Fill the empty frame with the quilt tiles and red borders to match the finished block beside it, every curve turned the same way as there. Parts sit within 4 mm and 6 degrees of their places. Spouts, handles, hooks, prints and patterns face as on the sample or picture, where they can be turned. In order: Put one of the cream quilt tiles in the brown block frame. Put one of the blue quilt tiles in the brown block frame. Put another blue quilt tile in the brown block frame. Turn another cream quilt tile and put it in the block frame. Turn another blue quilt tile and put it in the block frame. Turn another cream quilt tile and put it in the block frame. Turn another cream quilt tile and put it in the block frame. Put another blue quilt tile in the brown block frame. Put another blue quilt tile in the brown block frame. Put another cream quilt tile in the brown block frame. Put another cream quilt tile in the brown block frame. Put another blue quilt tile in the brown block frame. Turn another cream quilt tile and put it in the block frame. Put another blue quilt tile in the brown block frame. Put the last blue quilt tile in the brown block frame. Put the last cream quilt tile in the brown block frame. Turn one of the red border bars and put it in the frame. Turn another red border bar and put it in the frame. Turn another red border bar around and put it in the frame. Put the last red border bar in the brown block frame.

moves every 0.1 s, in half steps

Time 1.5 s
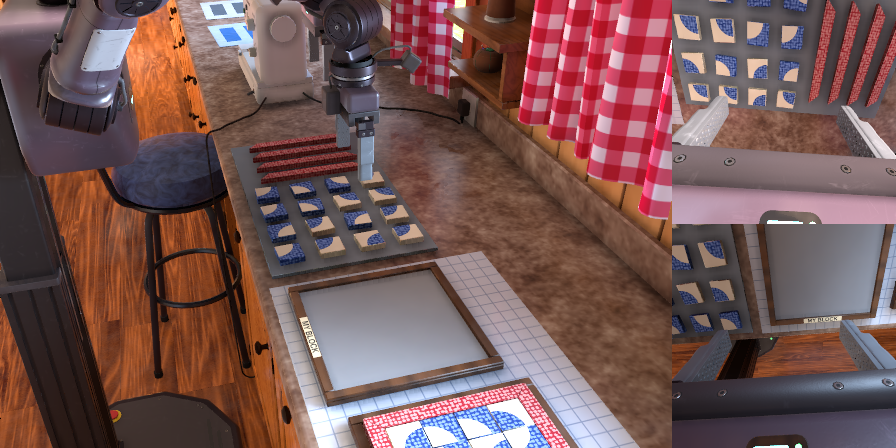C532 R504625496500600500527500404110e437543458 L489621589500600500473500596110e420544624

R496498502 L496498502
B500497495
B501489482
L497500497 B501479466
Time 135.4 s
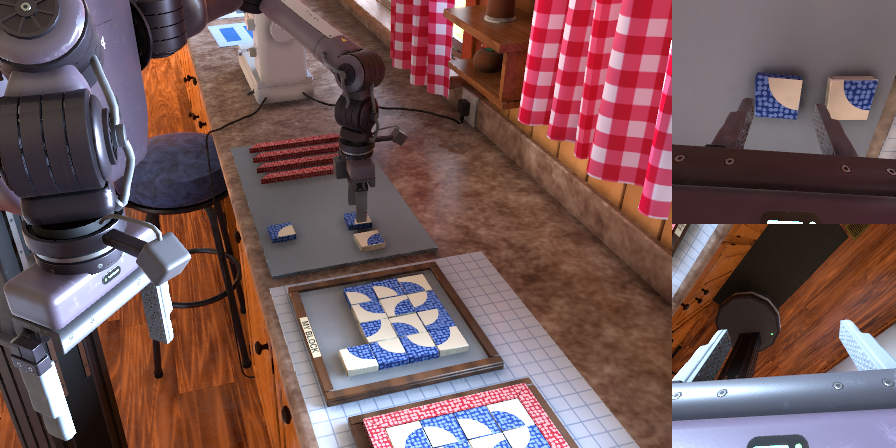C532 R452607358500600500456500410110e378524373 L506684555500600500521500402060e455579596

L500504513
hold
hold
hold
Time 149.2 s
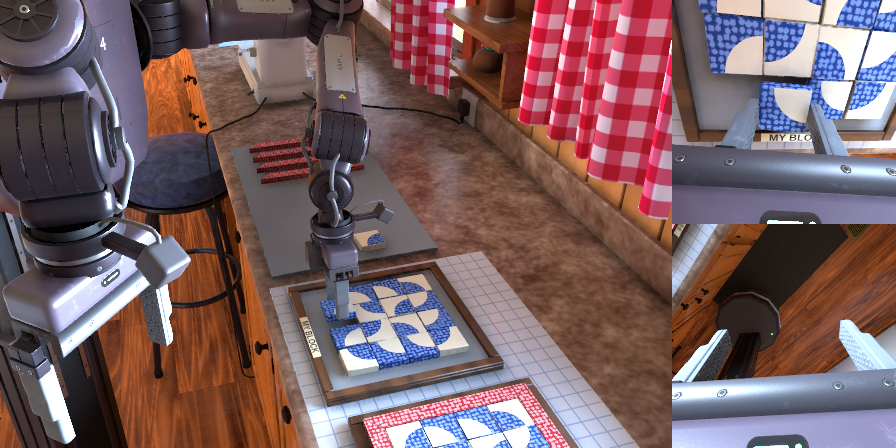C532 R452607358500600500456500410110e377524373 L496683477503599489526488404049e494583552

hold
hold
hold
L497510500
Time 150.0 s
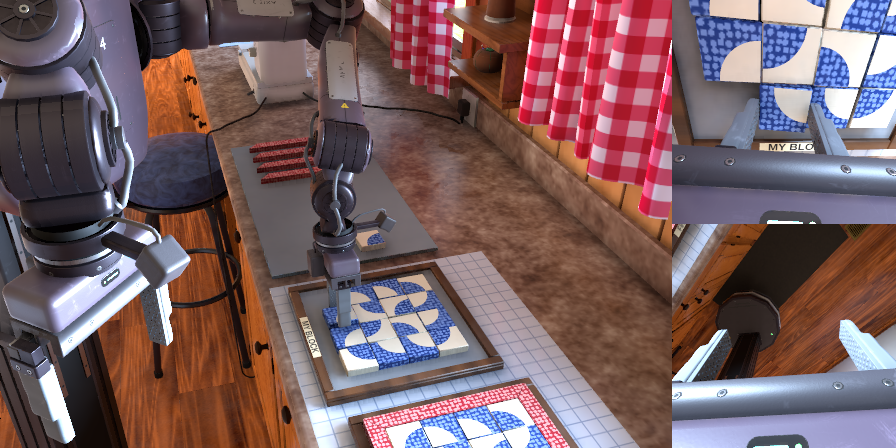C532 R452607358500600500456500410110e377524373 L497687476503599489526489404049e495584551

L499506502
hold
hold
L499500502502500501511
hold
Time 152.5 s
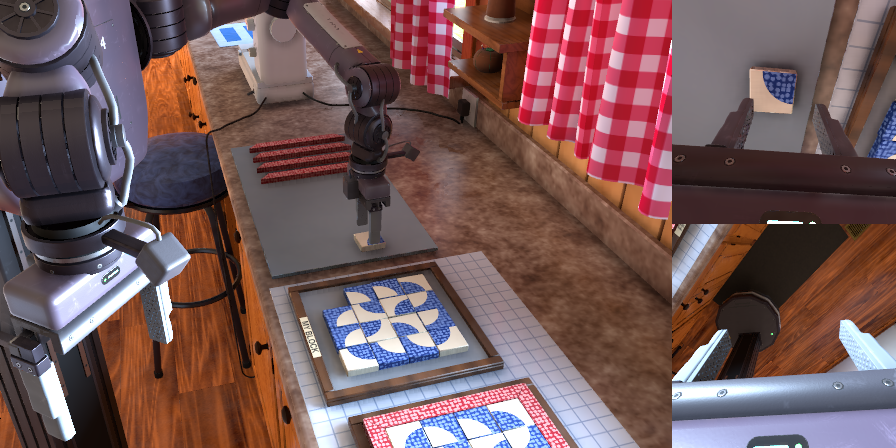C532 R452607358500600500456500410110e378524373 L511683535500600499530499405060e470579587

L503508521
L499502507
hold
hold
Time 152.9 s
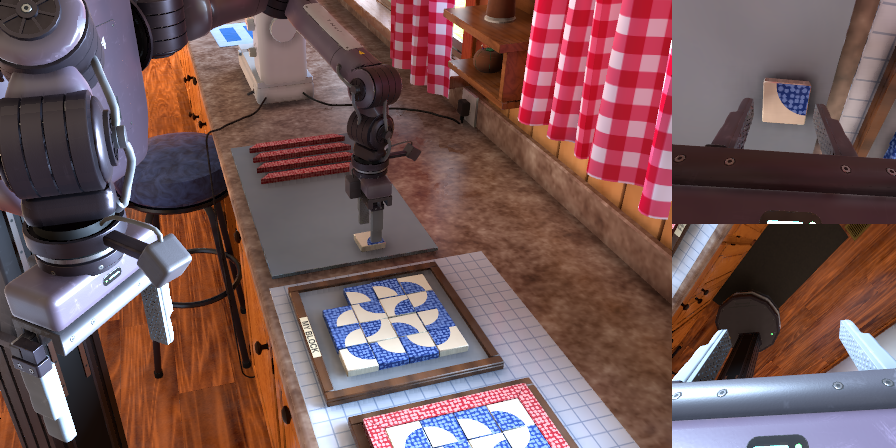C532 R452607358500600500456500410110e378524373 L512685538500600500530500405060e469579587

hold
hold
hold
L498498496
hold
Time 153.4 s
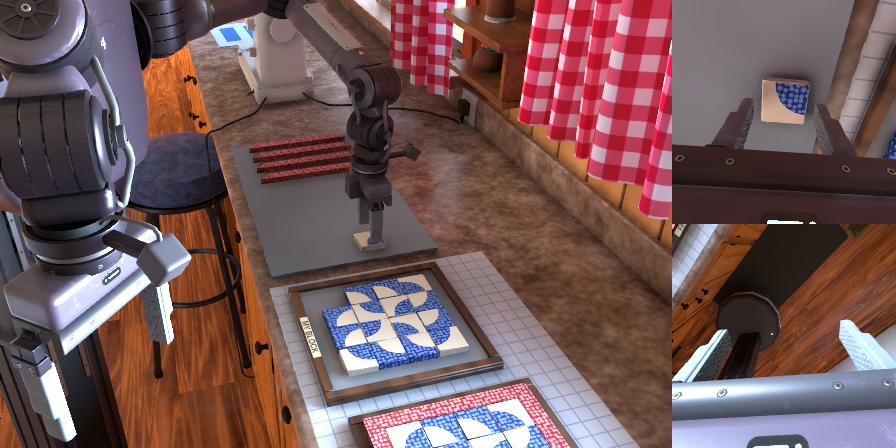C532 R452607358500600500456500410110e378524373 L512685537500600500530500405060e470579587

L497498497
hold
hold
L497508500
L497518500
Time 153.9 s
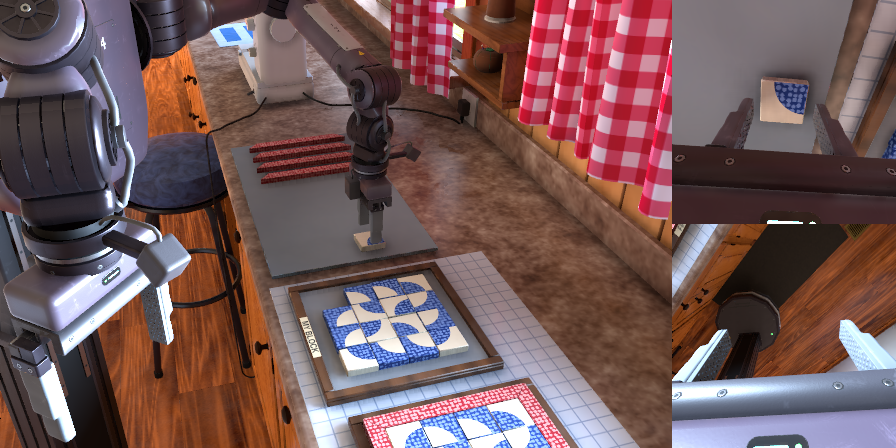C532 R452607358500600500456500410110e378524373 L511685537500600500530500405060e470579587

L497520500
L497516500
hold
L497500500
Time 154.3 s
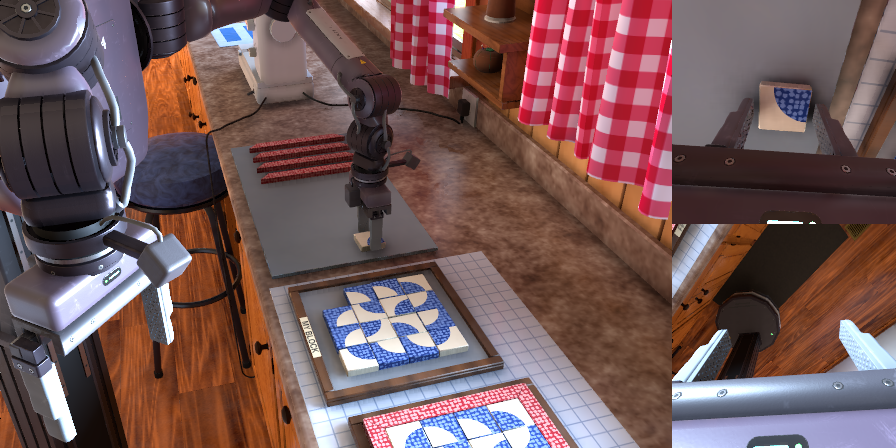C532 R452607358500600500456500410110e378524373 L511689537500600500530500405060e471580586

hold
hold
L497498500500500500484
hold
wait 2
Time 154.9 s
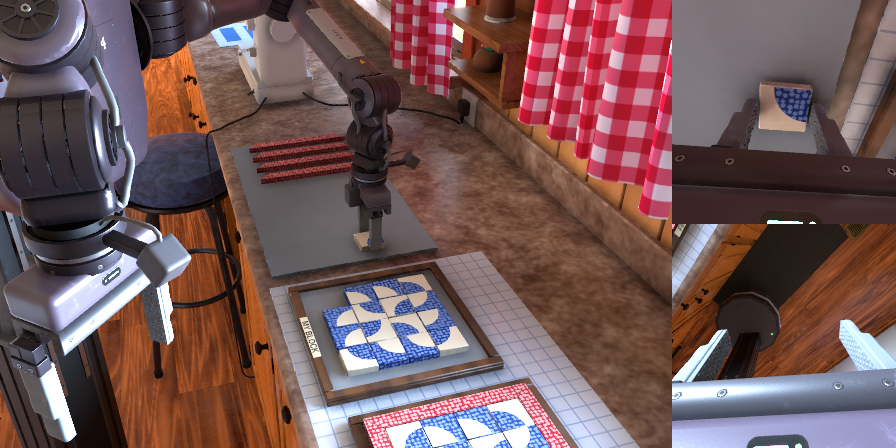C532 R452607358500600500456500410110e378524373 L511689537500600500530500405049e471580586

hold
hold
L498494499500500500494
L498484499
L493472489
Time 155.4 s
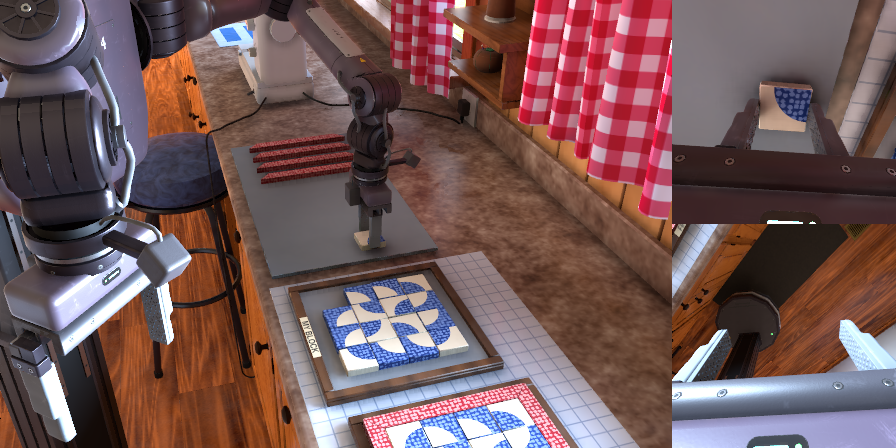C532 R452607358500600500456500410110e378524373 L511687537500600500530500405049e471580586

L486460473498500499500
L480460449497502497500
L471468429496502499500
L465478411496502499500e542492465
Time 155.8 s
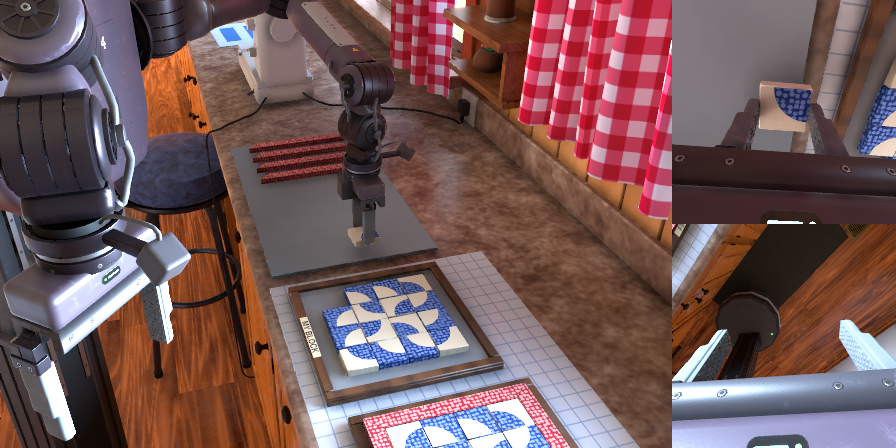C532 R452607358500600500456500410110e378524373 L507680527501600498529497404049e472579585

L462490401496502499500
L461500397494502498500
L457506399493502499500
L461508406493502499500
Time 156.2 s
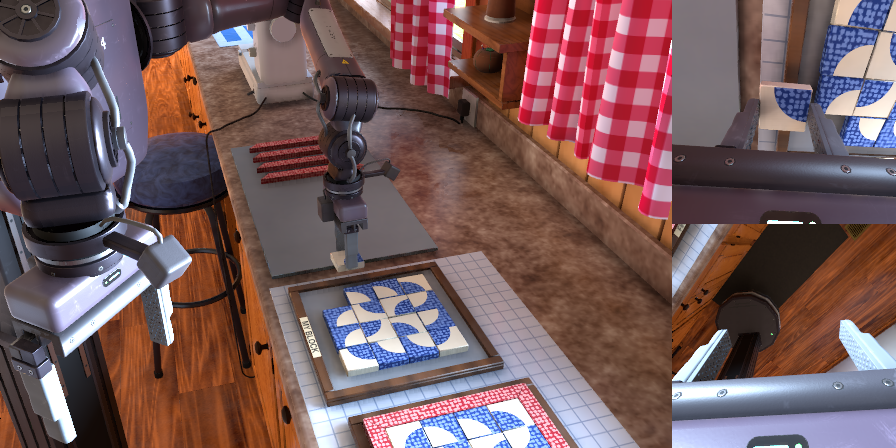C532 R452607358500600500456500410110e378524373 L499679504502600494528494404049e483579574

L465512417494502498500e545508431
L473512436496502499500
L483508458
L489506478
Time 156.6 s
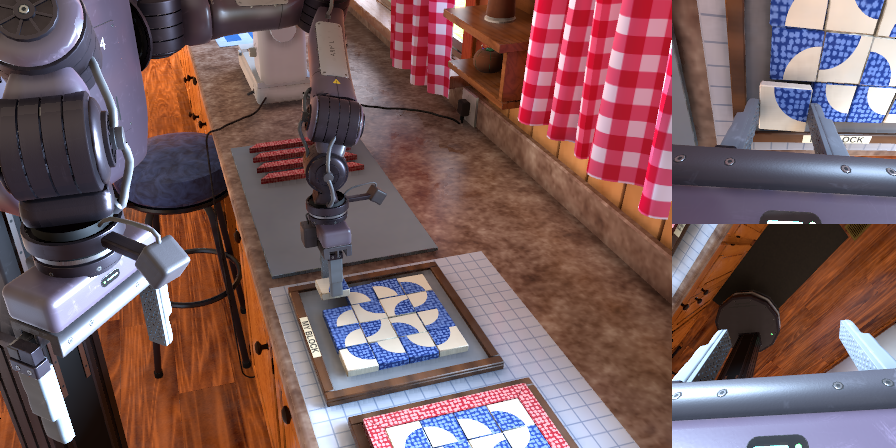C532 R452607358500600500456500410110e377524373 L493682490502600491527491404049e490581563

L495502493498500499500
hold
hold
hold
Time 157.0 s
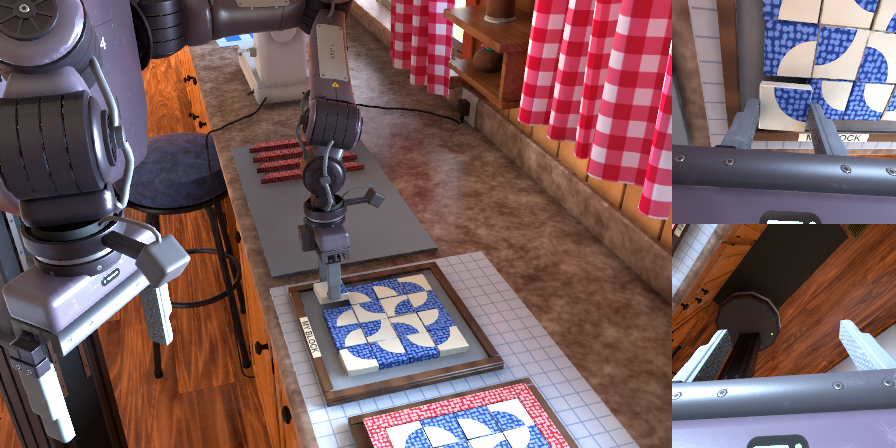C532 R452607358500600500456500410110e377524373 L493682489503599490527490404049e490581562

hold
L500500503
hold
L497500503
hold
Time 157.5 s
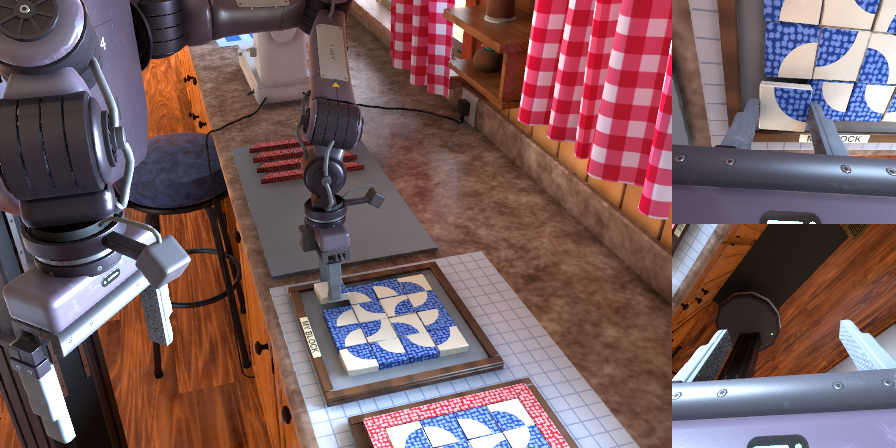C532 R452607358500600500456500410110e377524373 L493683489503600490527490404049e490581562

hold
L497508500
L497518500
L500518500
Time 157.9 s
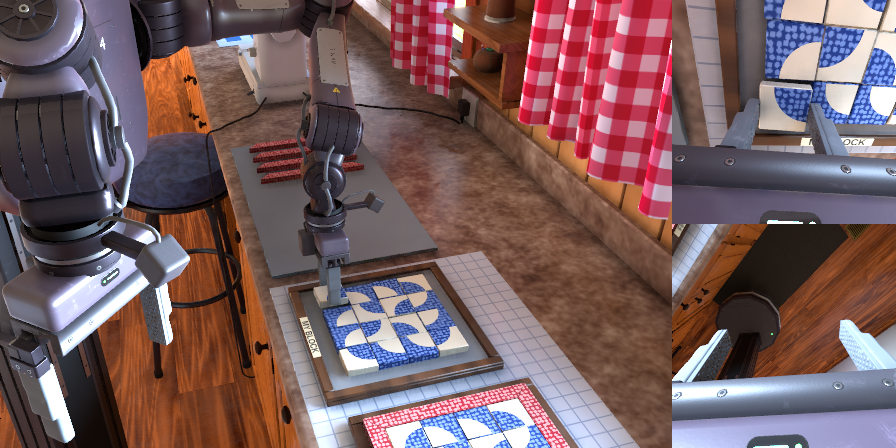C532 R452607358500600500456500410110e377524373 L493685489503600491527490404049e490582562

L504514498500500500500
L501510498
L498504499
L500500500
hold
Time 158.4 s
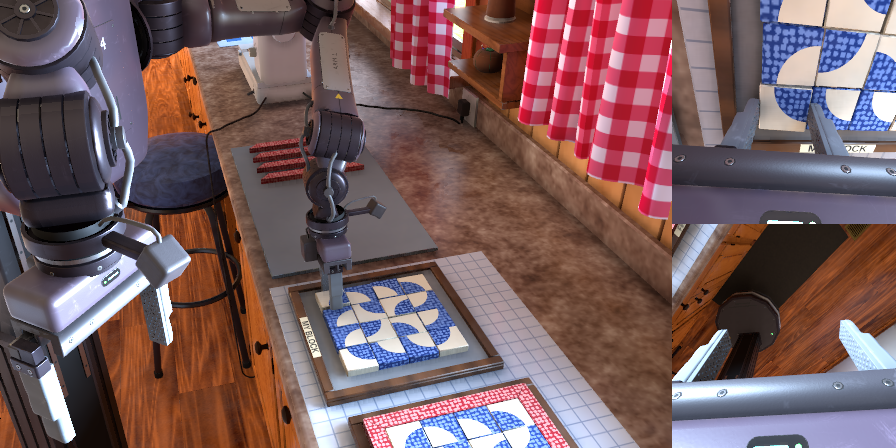C532 R452607358500600500456500410110e377524373 L494687488502600491527490404049e491583561

L499500502
hold
L499500502500500500511
hold
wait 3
